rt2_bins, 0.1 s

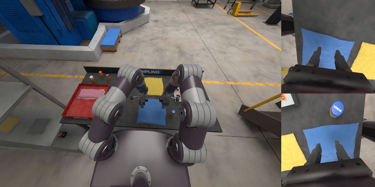R 424 -179 122, 1 0 -100, -100 1 -1, 46. L 421 9 119, 0 0 -100, 100 -1 0, 46. Base. Camera 16 5 879, 57 3 -82, 5 -100 0

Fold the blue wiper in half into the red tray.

0 127 127 126 128 128 127 130 128 127 126 128 128 127 132 128 128 128
